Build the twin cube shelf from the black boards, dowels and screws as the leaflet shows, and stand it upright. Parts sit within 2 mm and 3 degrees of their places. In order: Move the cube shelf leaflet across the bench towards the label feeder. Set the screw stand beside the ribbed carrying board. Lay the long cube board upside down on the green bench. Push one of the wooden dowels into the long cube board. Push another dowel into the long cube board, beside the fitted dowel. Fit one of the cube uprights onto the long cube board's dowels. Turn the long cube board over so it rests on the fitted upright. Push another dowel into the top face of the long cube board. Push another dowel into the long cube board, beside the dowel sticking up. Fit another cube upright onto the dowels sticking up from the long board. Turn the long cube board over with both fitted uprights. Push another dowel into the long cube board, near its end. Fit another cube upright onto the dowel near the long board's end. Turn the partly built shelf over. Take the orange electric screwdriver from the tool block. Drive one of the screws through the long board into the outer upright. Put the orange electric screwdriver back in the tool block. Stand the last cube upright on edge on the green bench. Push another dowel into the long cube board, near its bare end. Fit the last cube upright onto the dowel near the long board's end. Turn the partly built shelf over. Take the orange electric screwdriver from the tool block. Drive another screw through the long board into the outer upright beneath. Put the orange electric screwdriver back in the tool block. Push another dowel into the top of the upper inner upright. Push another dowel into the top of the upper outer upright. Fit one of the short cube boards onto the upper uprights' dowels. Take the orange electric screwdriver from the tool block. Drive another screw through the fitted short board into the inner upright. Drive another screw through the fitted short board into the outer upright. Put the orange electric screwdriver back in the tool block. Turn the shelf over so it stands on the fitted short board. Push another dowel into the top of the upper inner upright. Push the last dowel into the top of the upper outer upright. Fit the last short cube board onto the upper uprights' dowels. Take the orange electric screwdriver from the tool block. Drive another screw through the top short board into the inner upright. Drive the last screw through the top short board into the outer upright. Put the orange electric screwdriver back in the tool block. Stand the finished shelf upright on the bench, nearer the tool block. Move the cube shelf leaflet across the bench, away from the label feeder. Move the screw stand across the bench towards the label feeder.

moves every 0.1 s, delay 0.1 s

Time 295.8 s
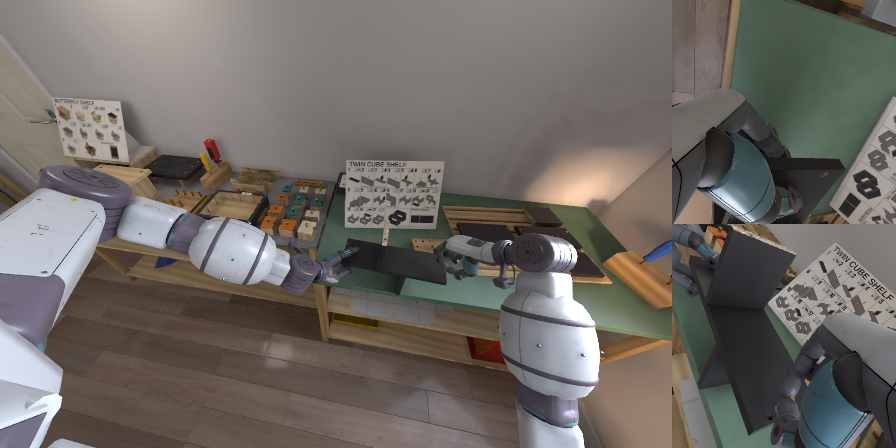C545 R583647347496600508450491586000t524546633i527570635m509555581e590655228 L513660369579500561500400500010t522462654i530431653m506431654e381568329

hold
R500502498
R500505496500500499500
R500507496
R500507498
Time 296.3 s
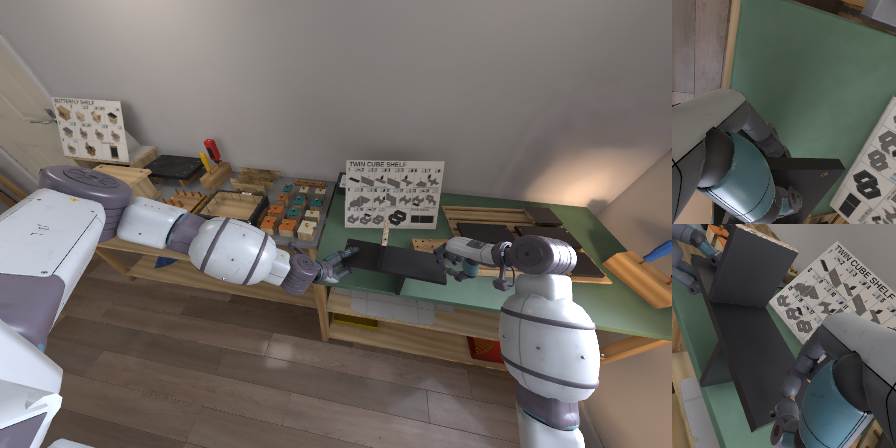C545 R583648346496600508450491586000t524546633i527570635m509555582e590655227 L513660369579500561500400500010t522462654i530431653m506431654e381569329

R500506500
R500504502
R500503502
R500503502
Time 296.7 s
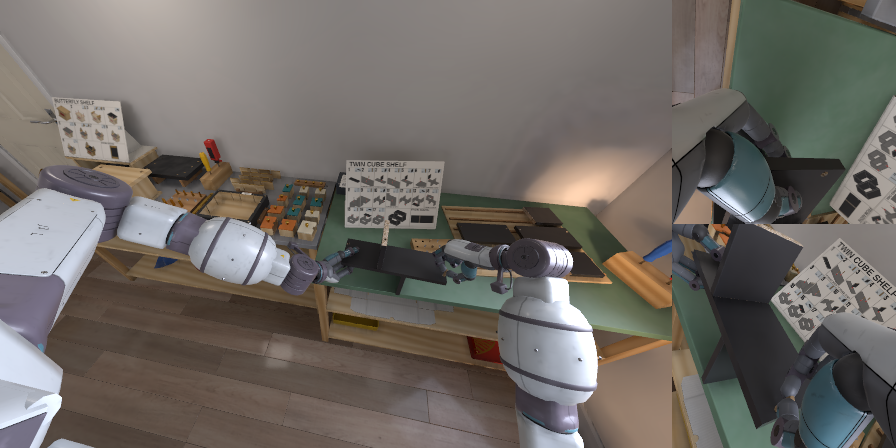C545 R583650346496600508450491586000t524546633i527570635m509555582e590656226 L513660369579500561500400500010t522462654i530431653m506431654e381568329

R500503501
R500503501
R500503500
R500503500
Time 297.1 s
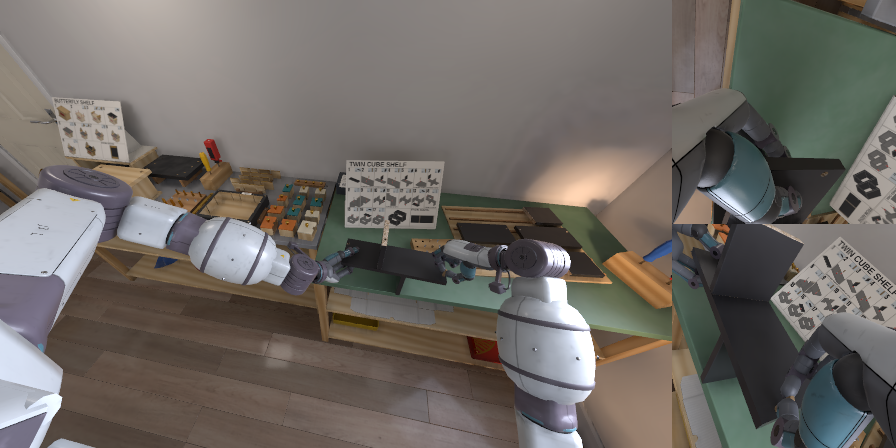C545 R583652346496600508450491586000t524546633i527570635m509555582e590656225 L513660369579500561500400500010t522462654i530431653m506431654e381568329

Rt501503499
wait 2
Rt502506498i501494498 Lt501477493i499514494m500509495
Rt502512495i502489495 Lt503466487i499521490m500513493
Rt503518491i503484491m500500499 Lt503465487
Rt504520489i504482488m500500498 Li500521490
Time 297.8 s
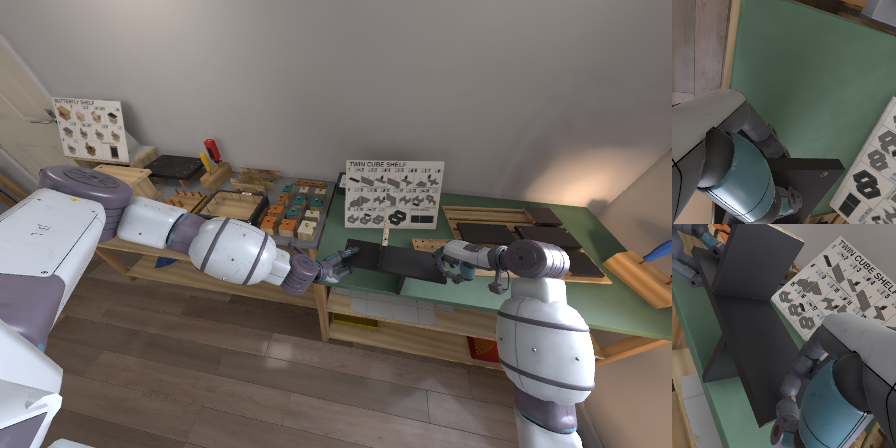C545 R583652346496600508450491586000t524547633i527569635m509555582e589656225 L513660370579500561500400500009t522461654i529432653m505432653e381569329

R500504500
R499507500i503481488m500500498e494502497 L501501499
R499509500t504520489 L501502499
R499511500 L501504499
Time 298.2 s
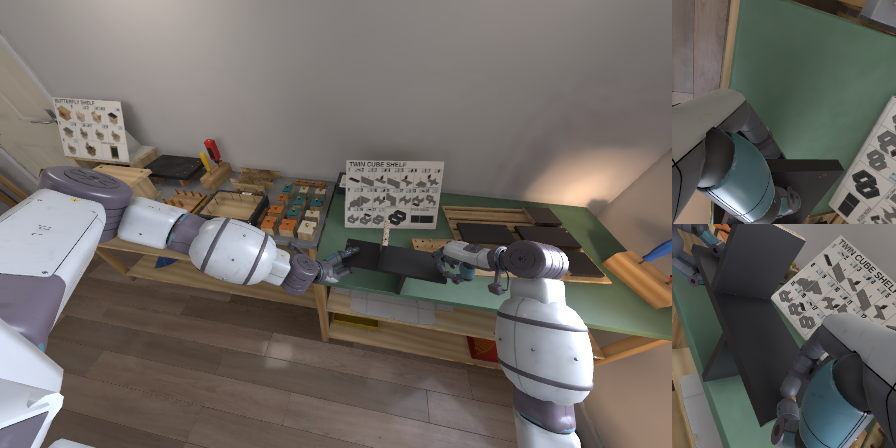C545 R583653347496600508450491586000t524547633i527569635m509555580e589656225 L513660370579499561500400499009t521462654i525433652m505433653e381569329

R499512500
R499513500 L501505499
R499513500 Lt504463486
R499513500 L500506500
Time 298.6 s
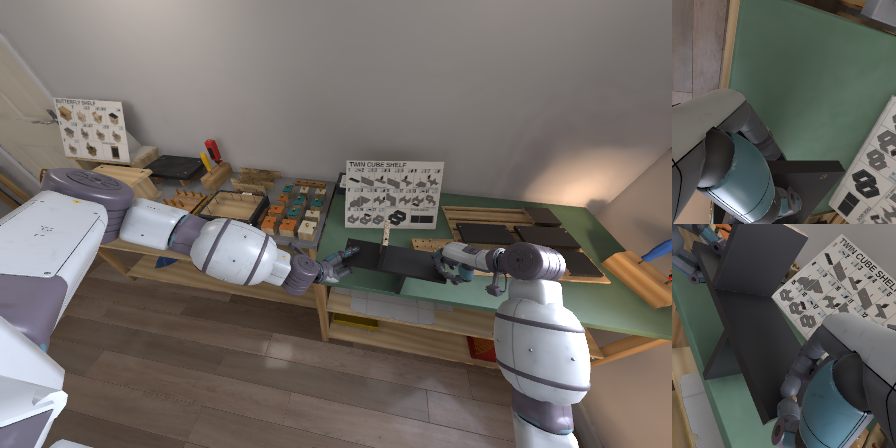C545 R584655347496600509450491586000t523547632i527570635m509555579e588656225 L513660371579499561499400499009t521463654i526435652m505434652e382570330

R499512501
R500508502t505518490i504483490m500501499 L500504500
R501503502t504515493 L501501501m502509495
R501499502 L500499501
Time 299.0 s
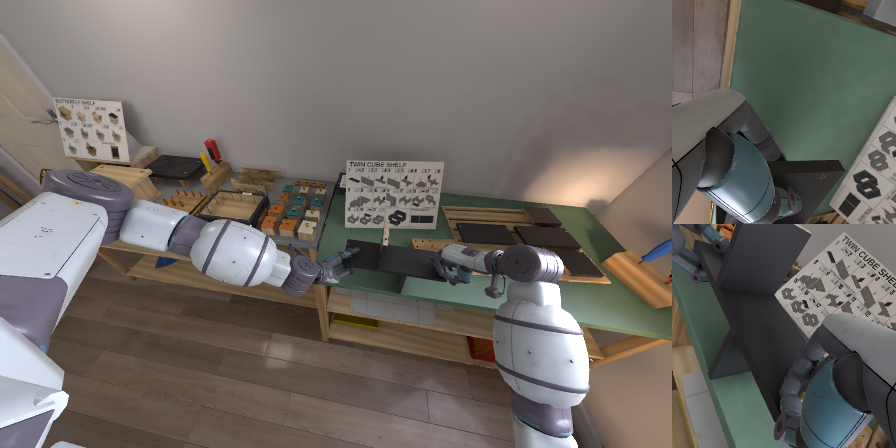C545 R583656347496600508450491586000t523552630i528565632m509556579e588657224 L513661370579499561499400499009t521464654i526435652m505435652e382570329

R500496502i503486492 L500498501
R500494502t504516492 L500497501
R500494501t504515492i503486492
hold
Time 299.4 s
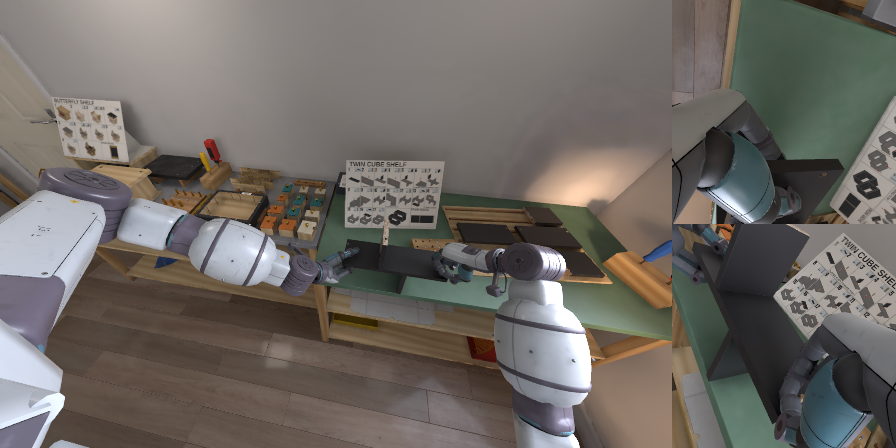C545 R583654346496600508450491586000t523552631i528565633m509556578e588656224 L513660369579499561500400500009t521462654i525434652m507433653e381569328

Rt504516491i503484491
hold
Ri503484490
Rt504517491
R500500500t504517490 L500500500500500500500
R500499500t504513492i503488492m500499502
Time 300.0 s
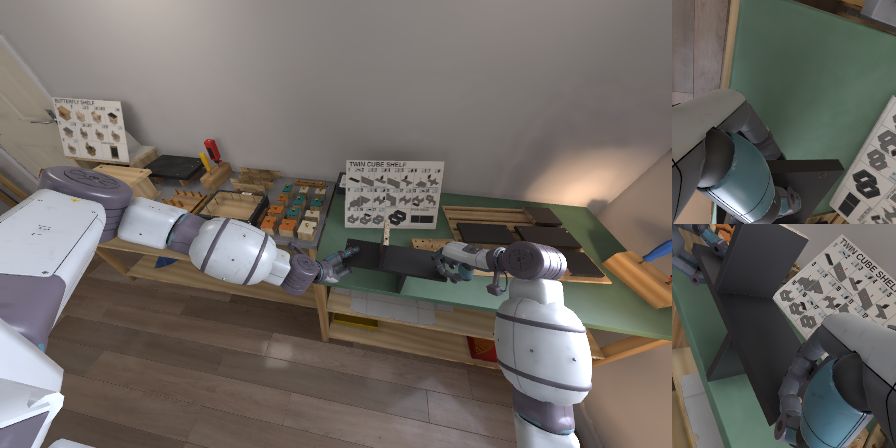C545 R583654347496600508450491586000t523552631i529565634m509556578e589656225 L513660370579499561500400499009t521462654i525434652m507433653e381569329

R500497499t502501497i501499497m500499506 L500501499499500500500t503464486i503521490m500511494
R500493499t501489501i499510501m500498512
R500490499t501486502i499514502m500499507 L499501499
R500485499m500500507 Li497517492
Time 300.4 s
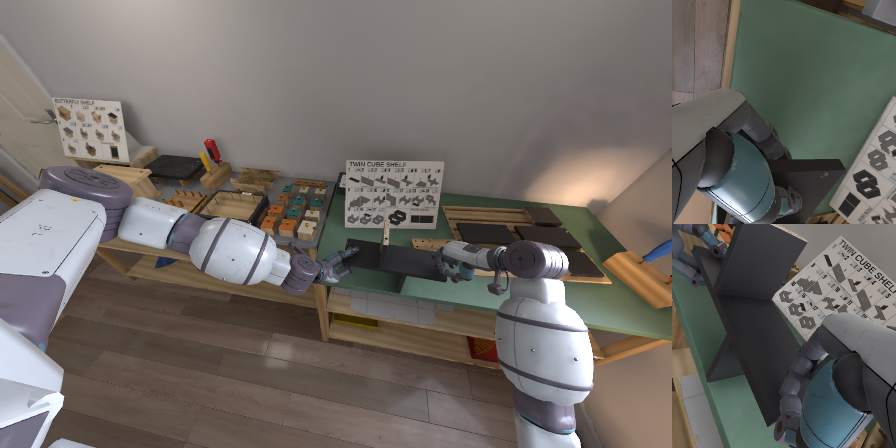C545 R583651347497600508450491586000t523547631i528569634m509554587e590656226 L513660370579500561500400500008t522463654i534434652m506433652e381569329

R499480498t500494501m500500505
R499477499i500501500
R500481500t500501500i500499500
R501488500
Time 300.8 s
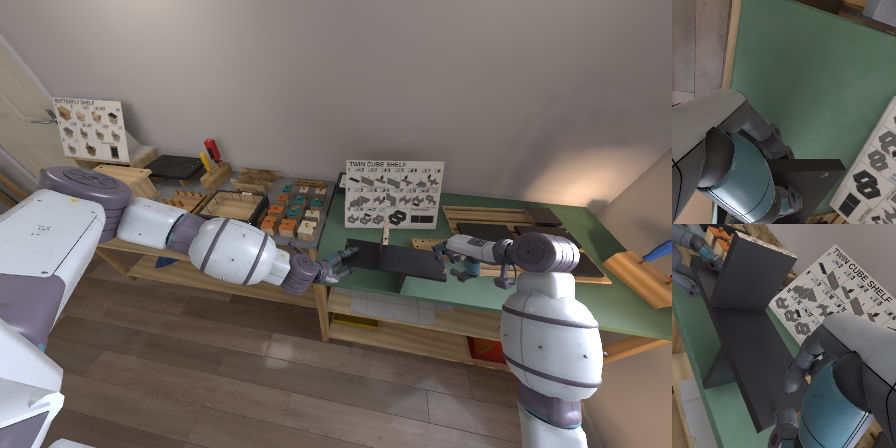C545 R583644346497600508450491586008t524538633i527579636m509554593e592655228 L513660370579500561499400500009t522462654i533434653m506433653e381569329

Ri500499500
R500499500i500499500
Re496501501
hold
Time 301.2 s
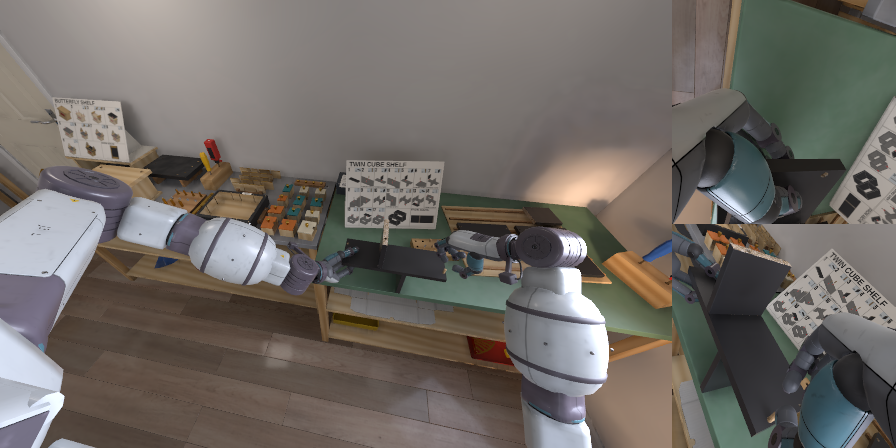C545 R583641346496600508450491586006t524539633i527577636m509554593e592654230 L513660370579500561500400500009t522462654i533433653m506433653e381569329

Rt501501501i500499500
Ri499499500
Rt501500502i499502503m500500501
Rt500491510i498514513m499502516 Lt502464486i496518491m501510495
Rt500472519i499533519m498516540
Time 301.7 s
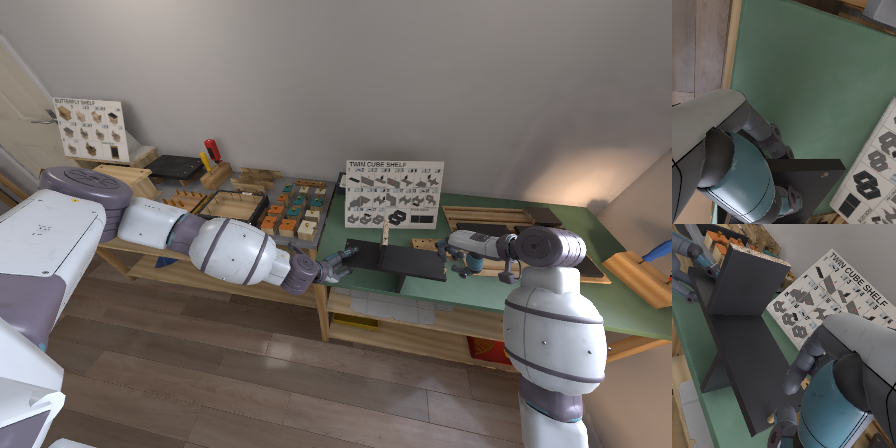C545 R583641346496600508450491586005t524540634i526577636m509554593e592654231 L513660370579500561500400500009t522462654i533434653m506433653e381569329

Rt501459518i501546514m497553556 Li498519491
Rt500457508i504534505m498565543 Lt505464487i503521490
Rt497472500i505516500m499558521
Rt497485497i504507498m500531503
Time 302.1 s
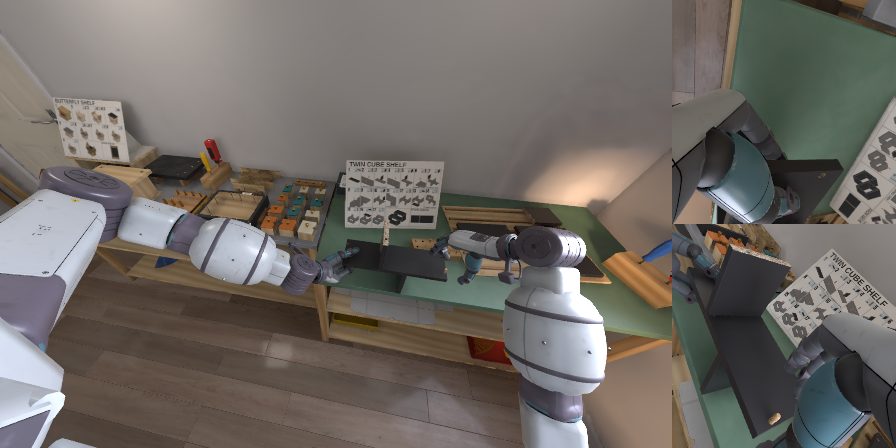C545 R583641346496600508450491586089t525501654i526622655m506598651e592654231 L513660370579500561500400500009t520462654i526433652m506433653e381569329

Rt497495499i502505499m500514500
hold
hold
hold
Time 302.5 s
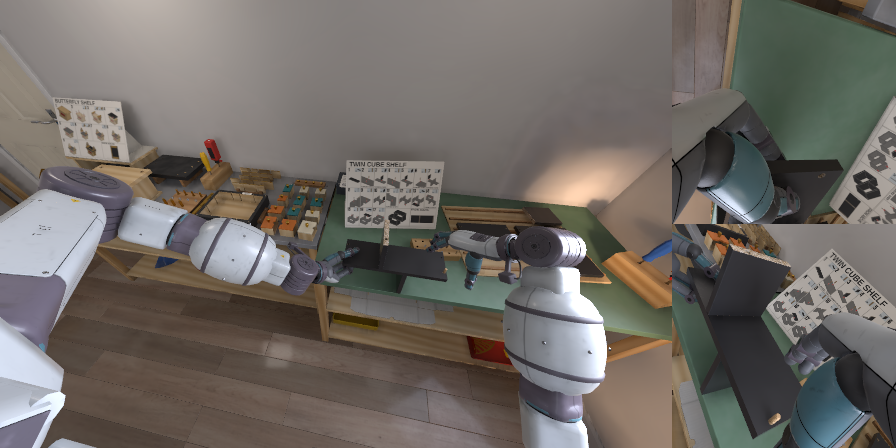C545 R583641346496600508450491586119t521486652i530630653m506630654e592654231 L513660370579500561500400500009t520462654i525433652m506433653e381569329

L499500500 B500499500
L498500500 B500498500
L497500501 B500496500
L495500501 B500495500
L494500501t506464486i504522489 B500493500
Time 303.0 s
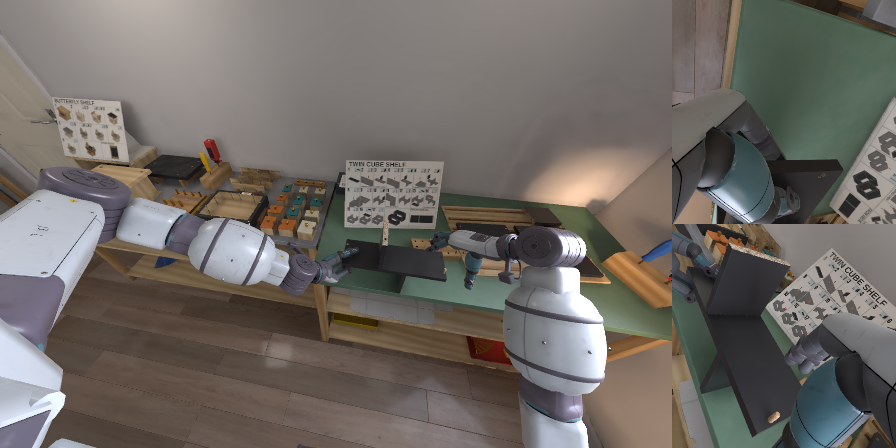C545 R583641346497600508450491586119t521487652i530630654m506630654e592654231 L512660370579500561500400500009t520462654i525433652m506433653e381569328

L493500501 B500492500
L492500501 B500491500
L490500502i502521490 B500490500
L489500502 B500489500
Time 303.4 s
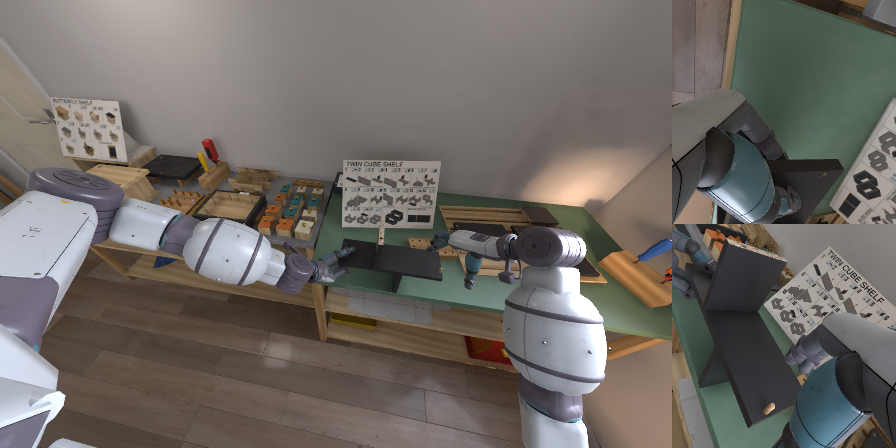C545 R583641346496600508450491586119t521487652i530630654m506630654e592654231 L509660370579500561500400500009t521462654i528433652m506433653e378568326

L488500502 B500488500
L487500502 B500487500
L487500502i503522489 B500486500
L486500502 B501485500
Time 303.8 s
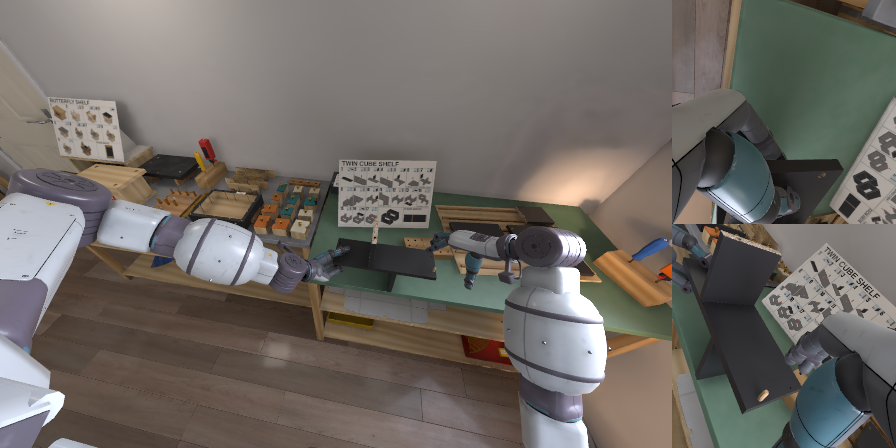C545 R583641346496600508450491586119t521487652i530630654m506630654e593654231 L503660371579500561500400500009t520462654i526433652m506433653e374567323

L485500502 B501485500
L484500503i500520490 B500484500
L483500503 B500483499
L483500503 B500483499
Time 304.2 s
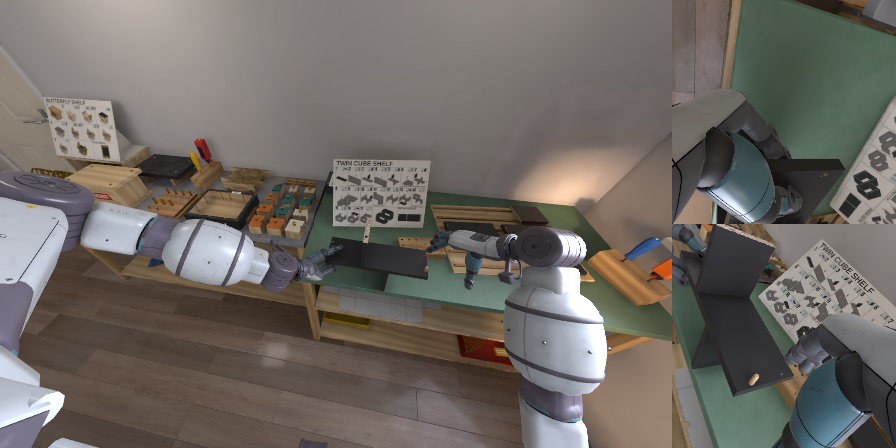C545 R583641346496600508450491586119t521487652i530630654m506630654e592654230 L498660372579500561500400500009t522462654i529433652m506433653e369566321

L484500502i502522489 B500483500
L483500503 B500482500
L482500503 B500482500
L482499503t502464486i498519491 B500482500
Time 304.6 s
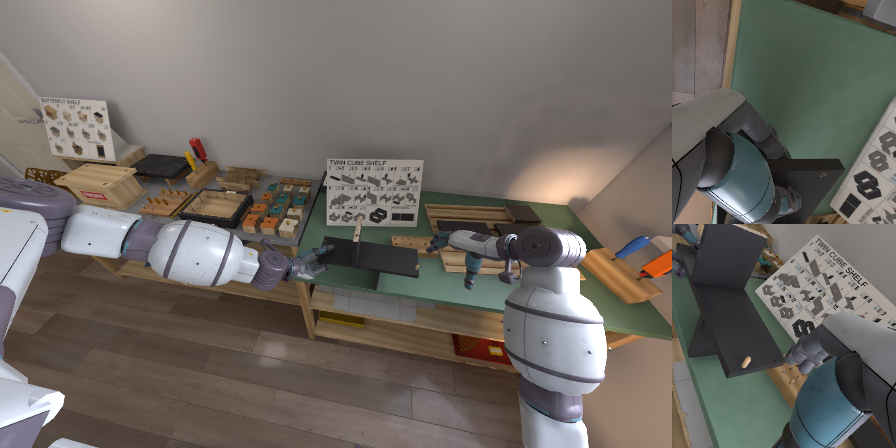C545 R583641346496600508450491586119t521487652i530630654m506630654e592654231 L491660373579500561500400500009t522462654i531433653m506433653e364565317

L482500503i496517492 B500482500
L482500503 B501482500
L483500503 B501482500
L484500502t503465486i498520490 B500483500
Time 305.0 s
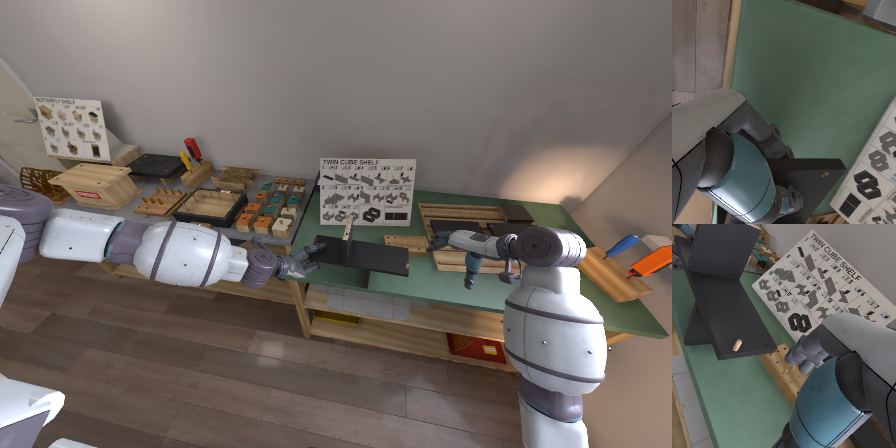C545 R583641346496600508450491586119t521487652i530630654m506630654e592654231 L483660375579500561500400500009t522462654i530433653m506433653e359564312

L484500503 B500483500
L485500502t505465487i502522489 B500484500
L485500502i504523489 B500485499
L486500502 B500486499
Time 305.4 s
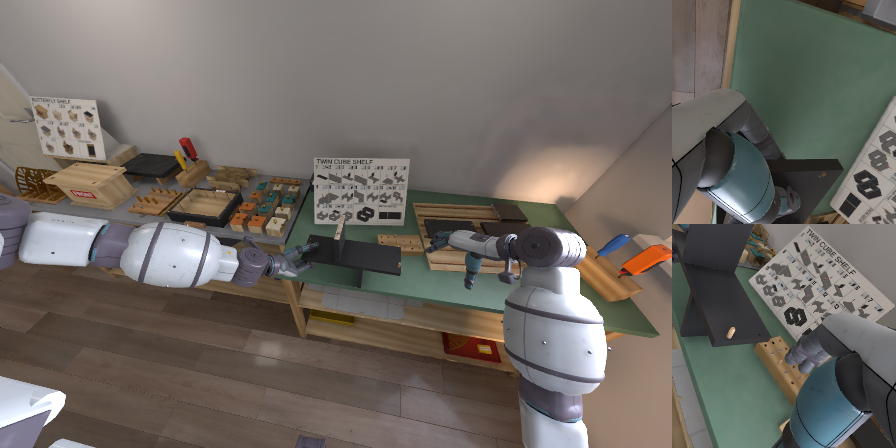C545 R583641346496600508450491586119t521487652i530630654m506630654e592654231 L476660376579500561500400500009t521462654i526433652m506433653e355563307

L486500503 B500486500
L487500503i501522490 B500487500
L489500502 B500488500
L490500501 B500489500
